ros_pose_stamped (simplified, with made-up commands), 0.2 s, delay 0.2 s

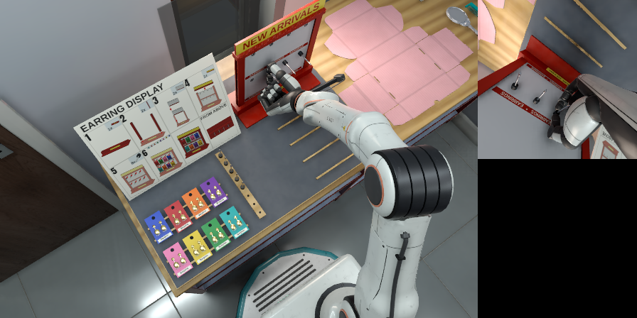R 759 -244 150, 100 0 -6, -6 0 -100, 4, tips 25 46 155, 26 81 157, 9 64 89, -15 61 80, -31 59 72. Base. Camera 259 200 1096, 30 -20 -93, -56 -83 0
pose: {position: {x: 0.7587, y: -0.2438, z: 0.1498}, orientation: {x: -0.516, y: 0.513, z: -0.485, w: 0.485}}
gripper: {position: 0.0045}
thumb: {thumb_x: 0.0253, thumb_y: 0.0464, thumb_z: 0.1546}
index: {index_x: 0.0260, index_y: 0.0806, index_z: 0.1568}
middle: {middle_x: 0.0090, middle_y: 0.0637, middle_z: 0.0893}
ring: {ring_x: -0.0146, ring_y: 0.0608, ring_z: 0.0798}
little: {little_x: -0.0312, little_y: 0.0595, little_z: 0.0721}
base: {forward: 0.0000, left: 0.0000, turn_left: 0.000}

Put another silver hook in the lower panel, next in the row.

pose: {position: {x: 0.7584, y: -0.2439, z: 0.1498}, orientation: {x: -0.516, y: 0.513, z: -0.485, w: 0.485}}
gripper: {position: 0.0159}
thumb: {thumb_x: 0.0242, thumb_y: 0.0387, thumb_z: 0.1547}
index: {index_x: 0.0240, index_y: 0.0910, index_z: 0.1567}
middle: {middle_x: 0.0090, middle_y: 0.0624, middle_z: 0.1027}
ring: {ring_x: -0.0144, ring_y: 0.0582, ring_z: 0.0869}
little: {little_x: -0.0310, little_y: 0.0568, little_z: 0.0800}
